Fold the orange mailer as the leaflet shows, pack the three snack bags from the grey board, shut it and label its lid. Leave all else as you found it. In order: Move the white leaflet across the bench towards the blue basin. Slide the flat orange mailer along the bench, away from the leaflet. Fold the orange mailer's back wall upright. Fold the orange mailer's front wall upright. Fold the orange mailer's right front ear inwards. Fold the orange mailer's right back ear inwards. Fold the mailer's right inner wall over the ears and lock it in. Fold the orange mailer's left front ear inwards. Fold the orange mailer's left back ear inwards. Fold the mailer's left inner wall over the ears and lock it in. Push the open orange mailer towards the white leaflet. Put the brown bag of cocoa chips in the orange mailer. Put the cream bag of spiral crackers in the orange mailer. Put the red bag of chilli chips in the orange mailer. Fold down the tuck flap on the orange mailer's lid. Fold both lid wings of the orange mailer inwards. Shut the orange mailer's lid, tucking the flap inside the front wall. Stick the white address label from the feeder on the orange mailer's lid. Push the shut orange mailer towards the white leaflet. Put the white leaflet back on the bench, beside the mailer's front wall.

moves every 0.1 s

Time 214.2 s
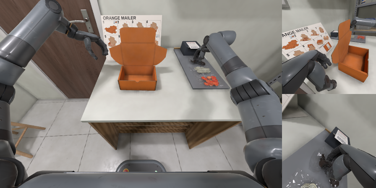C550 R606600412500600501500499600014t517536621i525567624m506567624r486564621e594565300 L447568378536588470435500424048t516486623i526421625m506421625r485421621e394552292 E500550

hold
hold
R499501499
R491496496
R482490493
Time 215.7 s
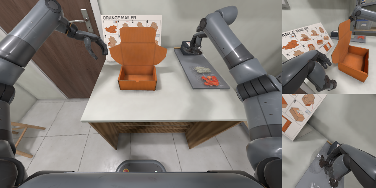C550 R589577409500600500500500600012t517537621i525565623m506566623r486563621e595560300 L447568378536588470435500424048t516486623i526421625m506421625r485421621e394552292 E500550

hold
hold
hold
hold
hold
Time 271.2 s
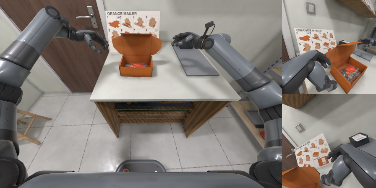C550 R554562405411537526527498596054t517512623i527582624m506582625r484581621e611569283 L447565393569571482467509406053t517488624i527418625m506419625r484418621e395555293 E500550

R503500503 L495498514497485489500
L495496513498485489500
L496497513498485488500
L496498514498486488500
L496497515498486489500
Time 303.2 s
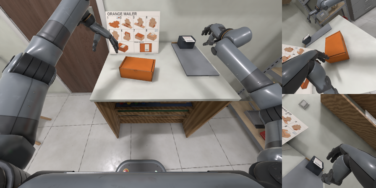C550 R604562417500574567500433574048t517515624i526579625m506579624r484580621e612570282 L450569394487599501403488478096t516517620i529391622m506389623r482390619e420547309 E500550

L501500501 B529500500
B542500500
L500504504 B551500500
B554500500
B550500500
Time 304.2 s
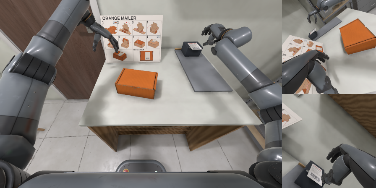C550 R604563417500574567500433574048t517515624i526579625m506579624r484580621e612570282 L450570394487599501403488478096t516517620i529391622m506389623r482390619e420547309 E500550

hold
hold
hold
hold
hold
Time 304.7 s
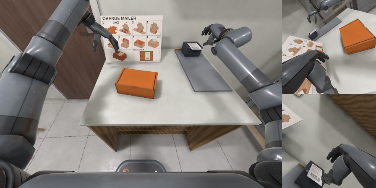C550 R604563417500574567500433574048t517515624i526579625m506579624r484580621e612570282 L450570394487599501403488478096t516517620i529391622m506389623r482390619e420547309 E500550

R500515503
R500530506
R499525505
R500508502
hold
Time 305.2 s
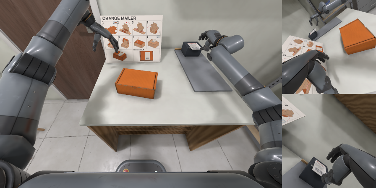C550 R604571419500574567500433574048t517515624i526579625m506579624r484580621e610574282 L450570394487599501403488478096t516517620i529391622m506389623r482390619e420547309 E500550

hold
R502510507
R503520514
R502523517
R503519517
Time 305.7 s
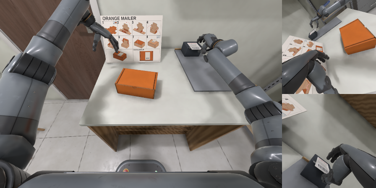C550 R605578424500575567500433575048t517515624i526579625m506579624r484580621e606575286 L450570394487599501403488478096t516517620i529391622m506389623r482390619e420547309 E500550

R502514516
R501509516
R501505516
R500502515
R500499509
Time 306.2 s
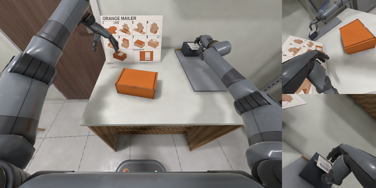C550 R606582433500575567500433575048t517515624i526579625m506579624r484580621e599572294 L450570394487599501403488478096t516517620i529391622m506389623r482390619e420547309 E500550

hold
hold
hold
R500500499t500503500i500497500m500497500r500497500
R500500498t500505500i500495500m500495500r500495500
R500500497i500495500m500495500
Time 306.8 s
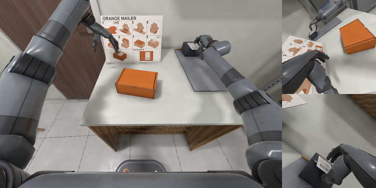C550 R606582433500575567499433575043t517517624i526576625m506576624r485577621e599572294 L450570394487599501403488478096t516517620i529391622m506389623r482390619e420547309 E500550

Rt500504500i499495500m500495500r500495500
R500499498t500504500i499495500m500495500r500495500
R500499498t500504500i499494500m500495500r500495500
R500499497t500504500i499494500m500495500r500496500
R500499497t500504500i499494500m500495500r500496500
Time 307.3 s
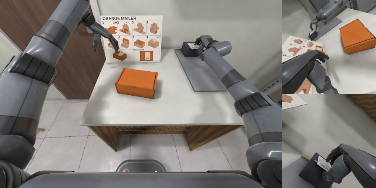C550 R606582431500574567500433574029t517523624i525568625m506569624r485570621e600573293 L450570394487599501403488478096t516517620i529391622m506389623r482390619e420547309 E500550

R500500498t500504500i499494500m500495500r500496500
R500500498t500505500i499494500m500495500r500496500
R500500498t500505500i499494500m500495500r500496500
R500500498t500505500i499494500m500495500r500496500
R500499499t500505500i499494500m500495500r500496500
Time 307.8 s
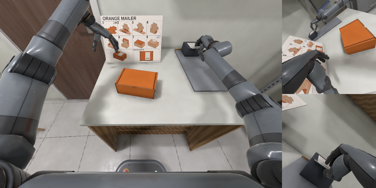C550 R606582430500574567500433574013t517530624i525558625m506561625r486563621e601574292 L450570394487599501403488478096t516517620i529391622m506389623r482390619e420547309 E500550

R500498500t500505500i499493500m500495500r500496500
Rt500505500m500495500r500496500
R500499500t500505500i500496499m500495500r500495500
R500498501t500505500m500495500r500495500
R500497502r500495500
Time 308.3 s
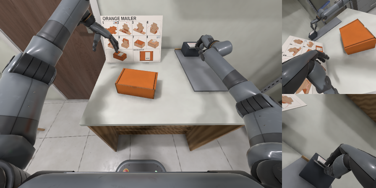C550 R606581431500574567500433574001t517536624i524553625m506553625r487557621e601573292 L450569394487599501403488478096t516517620i529391622m506389623r482390619e420547309 E500550

R500491504t501512496i499491497m500498498r501492500
R500484506t503523490i499484494m500495496r501492500
R500479508t504531484i498479490m500492495
R500478508m500491495
R500478510i498479490m500489495
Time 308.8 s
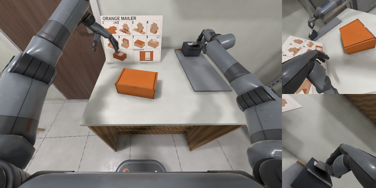C550 R606573434500574567500433574000t516540622i524550625m506553624r487547621e599567296 L450570394487599501403488478096t516517620i529391622m506389623r482390619e420547309 E500550

R500479511
R500479511
R499476510t506528486
R499468504
R500463495
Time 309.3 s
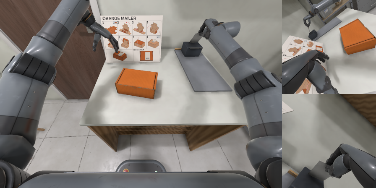C550 R606562439500574567500433574000t516540623i524549625m506552624r487547621e593556302 L450570394487599501403488478096t516517620i529391622m506389623r482390619e420547309 E500550

R501470478
R500482462e543511465
R494491456500501500500e542514461
R484495458e532514464
R469499466500501501500e519515475
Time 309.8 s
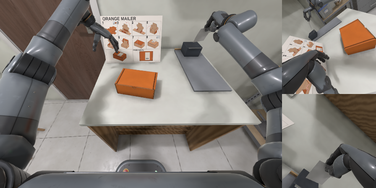C550 R602550421501574567500433574000t516540623i524549625m506552624r487547621e610561287 L450569394487599501403488478096t516517620i529391622m506389623r482390619e420547309 E500550

R457502474500502501500
R450503479500503500500
R448504481500503500500
R446505481500502500500
R446505481500502500500e490512507
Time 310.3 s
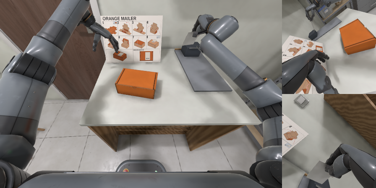C550 R577551409504574567504433574000t516540623i524549625m506552624r487547621e610570284 L450570394487599501403488478096t516517620i529391622m506389623r482390619e420547309 E500550

R447504481500503500500e488509510
R447504481499503500500
R447504481499503500500
R447504481500503500500
R448504482500503500500e477506517
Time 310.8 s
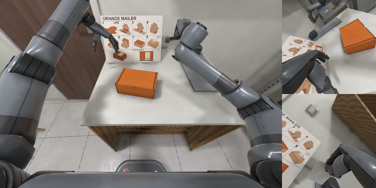C550 R549554399508574567509433574000t516540623i524549625m506552624r487547621e600575291 L450570394487599501403488478096t516517620i529391622m506389623r482390619e420547309 E500550

R449503482500503500500e475503518
R448503481500503500500e471502519
R447504481499503500500
R448504482499503500500
R448504482500503500500
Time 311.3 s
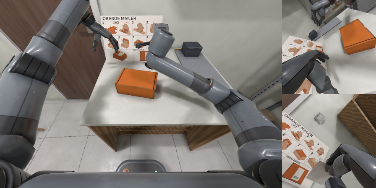C550 R524555391512574566513433573000t516540623i524549625m506552624r487547621e584577301 L450570394487599501403488478096t516517620i529391622m506389623r482390619e420547309 E500550

R448504481500503500500e461499515
R449504482500502500500t507528486m500489493e461496513
R466502488500501500500
R487501495
R500500499
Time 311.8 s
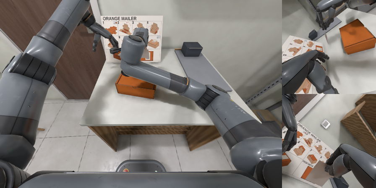C550 R501557383514574566515433572000t516540623i524549625m506552624r487547621e569576307 L451570394487599501403488478096t516517620i529391622m506389623r482390619e420547309 E500550

R502500500
hold
hold
B498500500
B488500500
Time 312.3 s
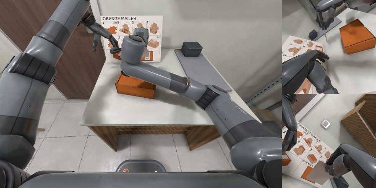C550 R501558382514574565515433573000t516540623i524549625m506552624r487547621e569576306 L451570394487599501403488478096t516517620i529391622m506389623r482390619e420547309 E500550

B472500500
B458500500
B449500500
B446500500
B449500499
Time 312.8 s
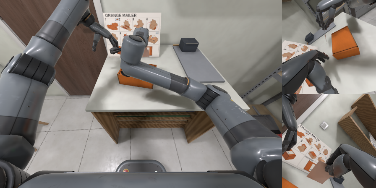C550 R501557382514574566515433572000t516540623i524549625m506552624r487547621e569576307 L450569394487599501403488478096t516517620i529391622m506389623r482390619e419547309 E500550

B458500499
B472500499
B488500500
hold
hold
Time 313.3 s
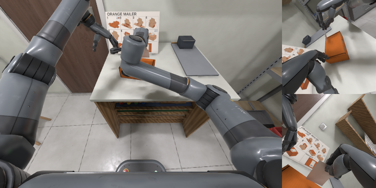C550 R501557383514574566515433572000t516540623i524549625m506552624r487547621e569576307 L450569394487599501403488478096t516517620i529391622m506389623r482390619e420547310 E500550

hold
hold
hold
R500501503500502502500
R500504506501505503500
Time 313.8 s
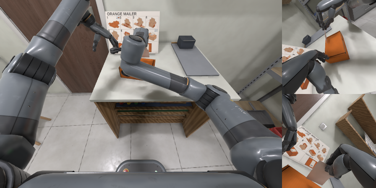C550 R501558383514574565517433572000t516540623i524549625m506552624r487547621e568577307 L450570394487599501403488478096t516517620i529391622m506389623r482390619e420547309 E500550

R499505507501506504500
R499504507501506504500
R500503507501505504500
R500503506501505504500 L500500500
R500502504
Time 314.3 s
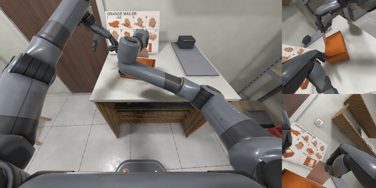C550 R501560387515574565529434569000t516540623i524550625m506552624r487547621e564577307 L450570394487599501403488478096t516517620i529391622m506389623r482390619e420547309 E500550

hold
hold
hold
R500505500
R500509501
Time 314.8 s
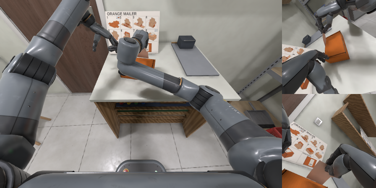C550 R501562387516574565530434569000t516540623i524550625m506552624r487547621e563578307 L450570394487599501403488478096t516517620i529391622m506389623r482390619e420547309 E500550

R500511499
R499511496
R498511492
R498512489
R497512486
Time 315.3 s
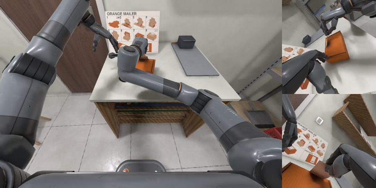C550 R500568384516574565530434568000t516540623i524549625m506552624r487547621e564581305 L450570394487599501403488478096t516517620i529391622m506389623r482390619e420547309 E500550

R497513485e504507496
R497513485
R498514486
R497515487
R497515489501500500500
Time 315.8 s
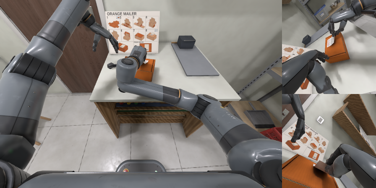C550 R498575376515574565530433568000t516540623i524550625m506552624r487547621e565586303 L450570394487599501403488478096t516517620i529391622m506389623r482390619e420547309 E500550

R498517490502501499500
R498517491502501499500
R499511495
R500503498501500500500t507528486m500489494r500496498
hold
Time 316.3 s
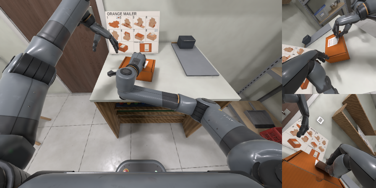C550 R498580373517572568530431566000t517540623i524550625m506552624r487547621e566589301 L450570394487599501403488478096t516517620i529391622m506389623r482390619e420547309 E500550

hold
R500493501498500500500
R500486502497500501500e498492505
R501482504
R502483505499500501500
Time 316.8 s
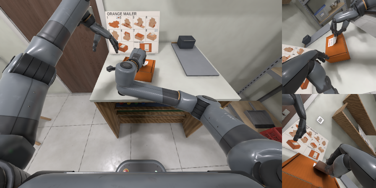C550 R498576374516574566530433568000t517540623i524550625m506552624r488544619e565587302 L450570394487599501403488478096t516517620i529391622m506389623r482390619e420547309 E500550

R502484507
R502484509
R502485510
R502485510
R502485510
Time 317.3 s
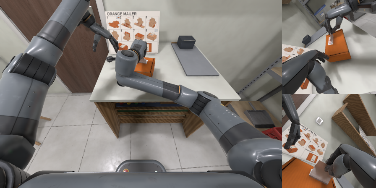C550 R499567380516574565531434568000t517540623i524549625m506552624r488543619e564583304 L450570394487599501403488478096t516517620i529391622m506389623r482390619e420547309 E500550

R503485511
R503486511
R503486511
R502487509500499500500e502490504
R502490508500497500500
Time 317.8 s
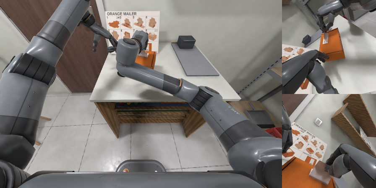C550 R501560385515574565530434569000t517540623i524549625m506552624r488543619e563578307 L450570394487599501403488478096t516517620i529391622m506389623r482390619e420547309 E500550

R503496509500495500500
R503501508501494500500
R503502505
hold
hold
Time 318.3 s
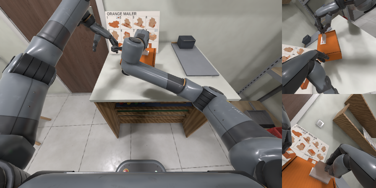C550 R501561388511574566526433570000t517540623i524549625m506552624r488543619e566578306 L450570394487599501403488478096t516517620i529391622m506389623r482390619e420547309 E500550

R499499499500500500500
hold
hold
hold
hold
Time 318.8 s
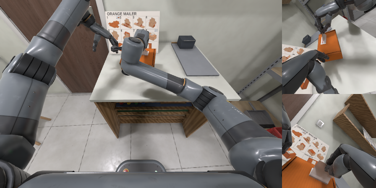C550 R501561388511574566526433570000t517540623i524549625m506552624r488543619e566578306 L450570394487599501403488478096t516517620i529391622m506389623r482390619e420547309 E500550

hold
hold
hold
hold
hold
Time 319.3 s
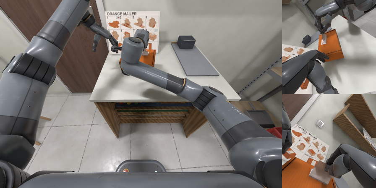C550 R501561388511574566526433570000t517540623i524549625m506552624r488543619e566578306 L450570394487599501403488478096t516517620i529391622m506389623r482390619e420547309 E500550

hold
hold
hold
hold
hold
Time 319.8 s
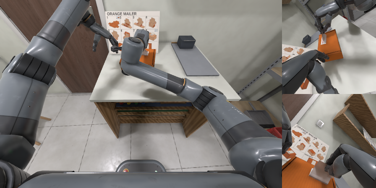C550 R501561388511574566526433570000t517540623i524549625m506552624r488543619e566578306 L450570394487599501403488478096t516517620i529391622m506389623r482390619e420547309 E500550

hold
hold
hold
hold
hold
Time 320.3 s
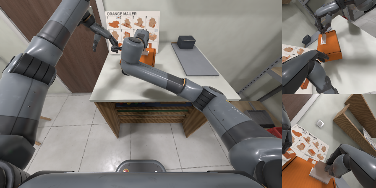C550 R501561388511574566526433570000t517540623i524549625m506552624r488543619e566578306 L450570394487599501403488478096t516517620i529391622m506389623r482390619e420547309 E500550

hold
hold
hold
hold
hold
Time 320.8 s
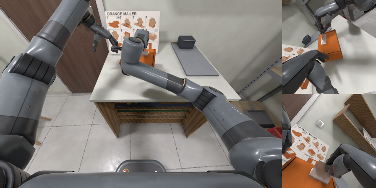C550 R501561388511574566526433570000t517540623i524549625m506552624r488543619e566578306 L450570394487599501403488478096t516517620i529391622m506389623r482390619e420547309 E500550

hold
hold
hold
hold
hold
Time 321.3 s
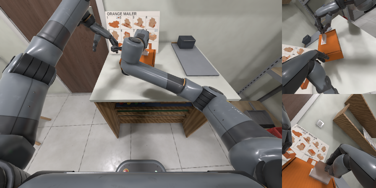C550 R501561388511574566526433570000t517540623i524549625m506552624r488543619e566578306 L450570394487599501403488478096t516517620i529391622m506389623r482390619e420547309 E500550

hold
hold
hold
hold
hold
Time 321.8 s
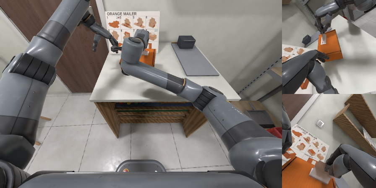C550 R501561388511574566526433570000t517540623i524549625m506552624r488543619e566578306 L450570394487599501403488478096t516517620i529391622m506389623r482390619e420547309 E500550

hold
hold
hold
Rt506528487m500490495
hold
